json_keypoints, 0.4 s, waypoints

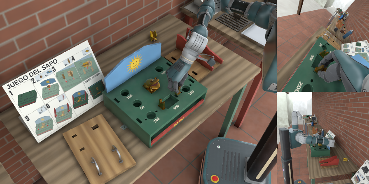R 422 64 158, 0 0 -100, 55 84 0, 7, tips 16 34 125, 24 56 126, 5 56 125, -10 43 56, -22 41 51. Base. Camera 348 924 1152, 18 -61 -77, -96 -27 -1
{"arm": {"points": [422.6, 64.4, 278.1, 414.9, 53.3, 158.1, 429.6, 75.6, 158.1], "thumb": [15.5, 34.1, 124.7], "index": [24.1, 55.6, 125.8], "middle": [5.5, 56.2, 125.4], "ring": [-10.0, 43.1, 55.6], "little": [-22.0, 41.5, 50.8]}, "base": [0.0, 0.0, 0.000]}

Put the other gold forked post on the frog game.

{"arm": {"points": [422.4, 65.6, 274.9, 416.6, 57.3, 155.0, 427.6, 74.0, 154.9], "thumb": [17.2, 53.2, 118.3], "index": [21.8, 45.5, 122.0], "middle": [6.1, 47.9, 121.1], "ring": [-10.2, 43.4, 55.5], "little": [-21.6, 41.5, 50.7]}, "base": [0.1, 0.4, 0.000]}
